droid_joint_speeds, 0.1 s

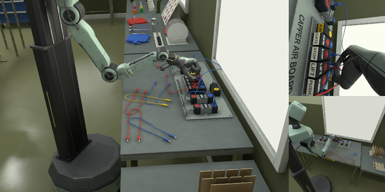R joints -22 20 97 6 -56 -65, 736 266 92, 73 -19 -66, 32 95 8, 0, tips 23 42 129, 25 66 131, 8 54 75, -14 52 67. Torso joints 601. Base. Camera 1179 -1266 906, -40 76 -51, 89 45 -4

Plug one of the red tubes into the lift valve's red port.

[0.00, 0.00, -0.01, 0.00, 0.01, 0.00, 1.00, 0.000, 0.000, 0.000, -0.004, 0.014, 0.010, 0.000, 0.000, 0.000, 0.000, 0.000, 0.000, 0.000, 0.000, 0.000, 0.00]
